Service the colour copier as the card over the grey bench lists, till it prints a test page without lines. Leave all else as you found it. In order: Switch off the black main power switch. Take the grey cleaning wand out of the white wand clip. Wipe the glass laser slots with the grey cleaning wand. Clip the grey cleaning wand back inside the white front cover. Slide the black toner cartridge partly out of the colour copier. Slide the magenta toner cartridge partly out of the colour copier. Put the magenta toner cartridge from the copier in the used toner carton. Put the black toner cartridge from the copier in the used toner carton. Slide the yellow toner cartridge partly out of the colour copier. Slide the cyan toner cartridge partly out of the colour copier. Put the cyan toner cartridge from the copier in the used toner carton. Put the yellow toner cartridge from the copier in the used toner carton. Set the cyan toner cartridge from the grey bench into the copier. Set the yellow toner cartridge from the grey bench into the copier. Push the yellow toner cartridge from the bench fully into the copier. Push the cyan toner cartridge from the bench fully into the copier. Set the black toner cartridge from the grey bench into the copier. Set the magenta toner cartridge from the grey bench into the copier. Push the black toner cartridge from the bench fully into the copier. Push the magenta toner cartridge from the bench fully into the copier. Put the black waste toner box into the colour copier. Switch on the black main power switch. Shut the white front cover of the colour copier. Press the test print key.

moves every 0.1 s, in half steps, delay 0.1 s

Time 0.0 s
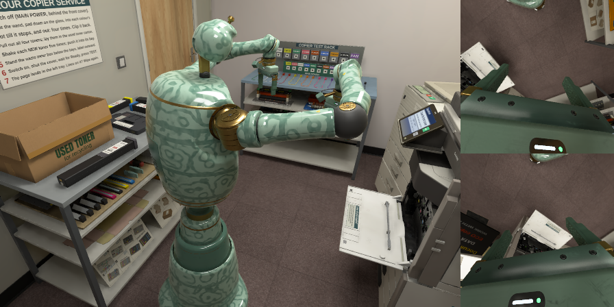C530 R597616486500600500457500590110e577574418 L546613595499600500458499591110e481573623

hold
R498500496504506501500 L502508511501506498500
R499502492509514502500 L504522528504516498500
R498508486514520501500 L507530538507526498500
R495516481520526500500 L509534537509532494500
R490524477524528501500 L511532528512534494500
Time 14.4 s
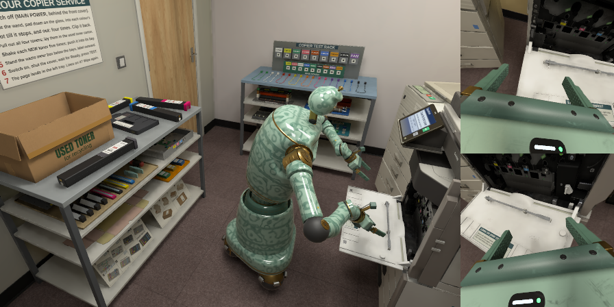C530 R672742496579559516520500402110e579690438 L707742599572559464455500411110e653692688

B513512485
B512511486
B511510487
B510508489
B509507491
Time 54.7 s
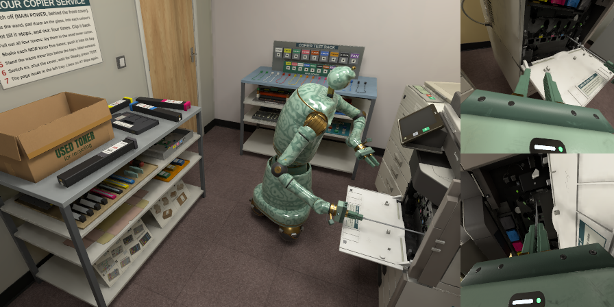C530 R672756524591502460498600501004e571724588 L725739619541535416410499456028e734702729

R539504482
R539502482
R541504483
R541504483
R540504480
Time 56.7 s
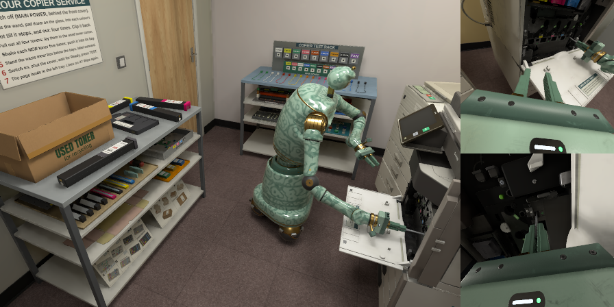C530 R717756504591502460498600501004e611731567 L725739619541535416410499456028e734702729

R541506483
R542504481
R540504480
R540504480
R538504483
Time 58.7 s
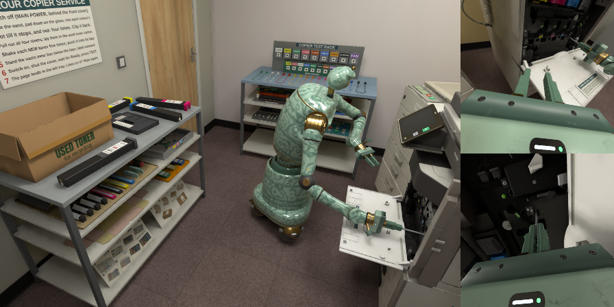C530 R711756507591502459498600501004e607732569 L725739619541535416410499456028e734702729

R458504519e448490503
R458504519e448488503
R458504519e451488505
R457504520e453488509
R457504520e453488509
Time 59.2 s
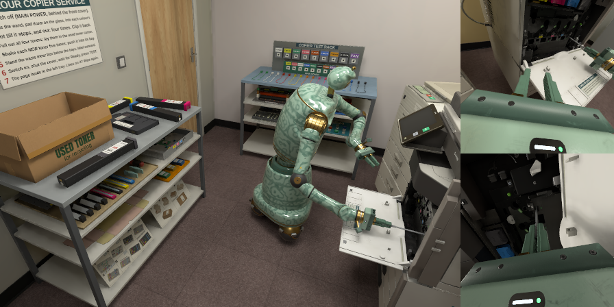C530 R700756511591502459498600501004e596731573 L725739619541535416410499456028e734703729

R457504520
R458504519
R457504517
R457504517
R457502520
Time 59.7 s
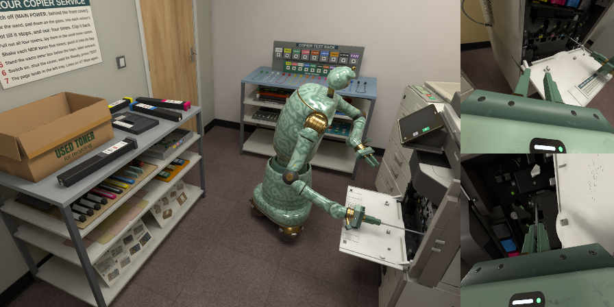C530 R689756516591502460498600501004e585730578 L725739619541535416410499456028e734703729

R458502519
R458504519
R458504519
R457502520
R455502519
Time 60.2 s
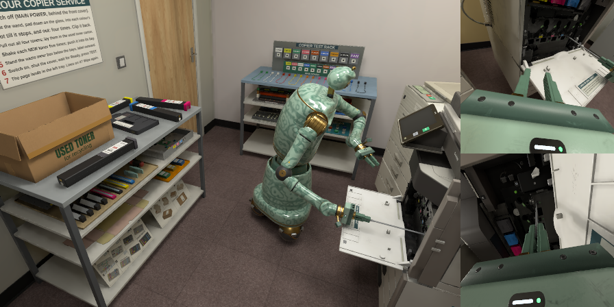C530 R678756521591502460498600501004e576727583 L725739619541535416410499456028e734703729

R458502519
R458504519
R458504519
R455504519
R457502517502500507500
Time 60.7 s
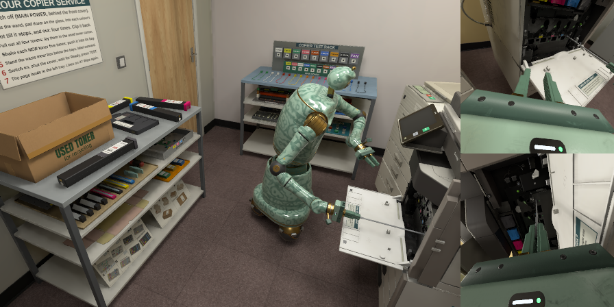C530 R667756526592502460499600501004e568723589 L725739619541535416410499456028e734703729

R461500518
R476502512
R489502504
hold
hold
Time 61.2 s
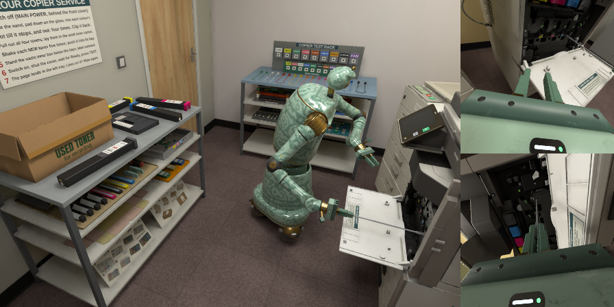C530 R661756529591502460499600501004e564720594 L725739619541535416410499456028e734703729

R516502492
R535502484
R542502481
R541504483
R541504483
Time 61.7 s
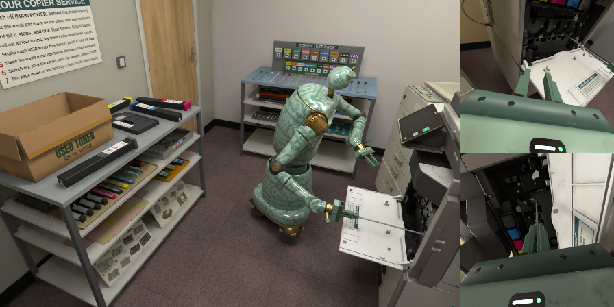C530 R668756526591502460498600501004e567722590 L725739619541535416410499456028e734703729

R540502480
R539502482
R539502482
R539504482
R541504483
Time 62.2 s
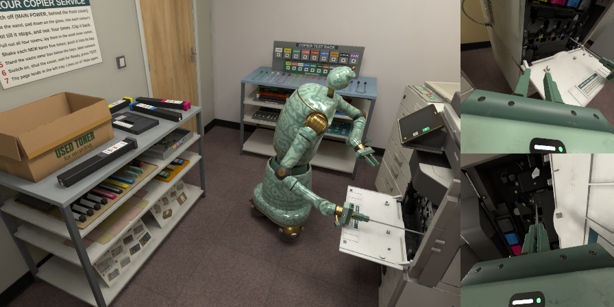C530 R679756521591502460498600501004e575727585 L725739619541535416410499456028e734703729

R541504483
R540502480504500508500
R539504482
R539504482
R541504483
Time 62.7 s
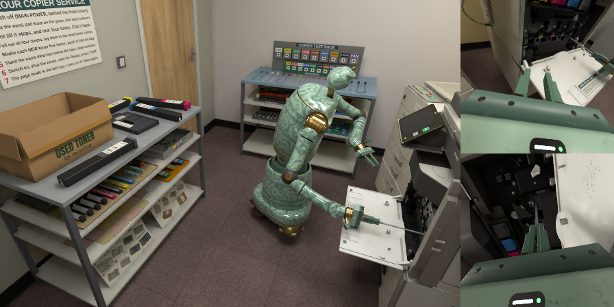C530 R690756516591502459498600501004e584730579 L725739619541535416410499456028e734703729

R539504482
R539504482
R540504480
R542504481
R542504481
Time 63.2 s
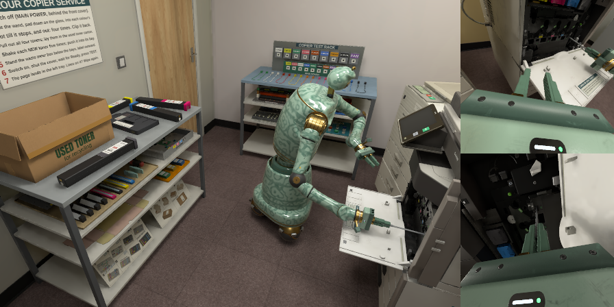C530 R701756511591502459498600501004e595731574 L725739619541535416410499456028e734703729

R541504483
R539504482
R539506482
R541504483
R541504483
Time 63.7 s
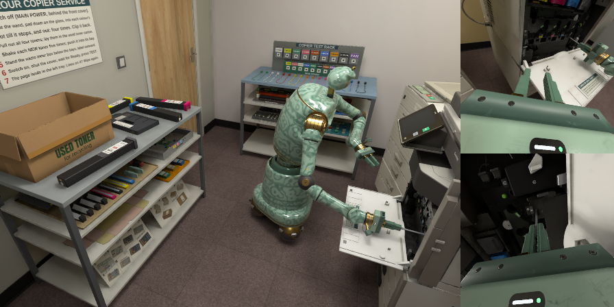C530 R712756506591502459498600501004e606732569 L725739619541535416410499456028e734703729

R542504481
R540504480
R539504482
R539506482
R542506481
